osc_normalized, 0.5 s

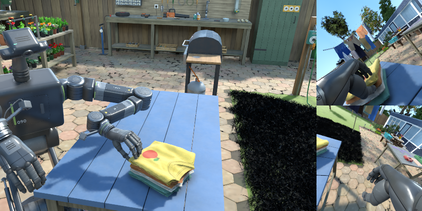R 611 -88 211, 0 18 -98, 96 28 5, 36, tips 15 22 124, 21 72 125, 4 72 125, -12 73 121, -27 74 109. L 516 275 85, 57 25 -78, -72 -30 -62, 30, tips 15 -24 125, 21 -70 126, 4 -69 125, -12 -69 122, -28 -69 110. Base. Camera 1277 -154 708, -74 53 -42, 58 82 2

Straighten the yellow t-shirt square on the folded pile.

[0.000, 0.000, 0.000, 0.000, 0.000, 0.000, 0.25, 0.000, 0.000, 0.000, 0.000, 0.000, 0.000, 0.000, 0.000, 0.000, 0.000, 0.000, 0.000, 0.000, 0.000, 0.000, -0.030, -0.010, 0.003, -0.032, 0.088, 0.000, 0.34, 0.001, -0.007, -0.004, 0.000, 0.014, -0.001, 0.000, 0.000, 0.000, -0.001, -0.006, -0.003, 0.003, -0.010, 0.000, 0.000, 0.000, 0.000]
